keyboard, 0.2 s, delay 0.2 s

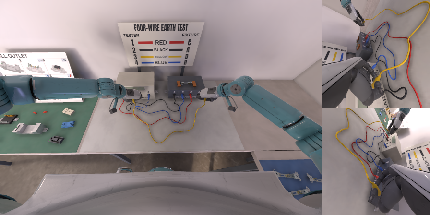R 259 504 398, 22 92 32, -93 11 35, 1, tips 18 35 106, 19 57 107, 7 45 63. L -165 505 394, -24 91 34, -92 -10 -37, 2, tips 17 -34 106, 19 -58 107, 6 -45 63. Base. Head -1 56. Camera 589, 0 83 56, 100 0 0

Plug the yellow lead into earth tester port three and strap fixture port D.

R> a2 f17 w8 k1 q7 l1 x1 L> d6 f17 w9 e7 x2 thumb 0 -2 -1 index 1 2 -1
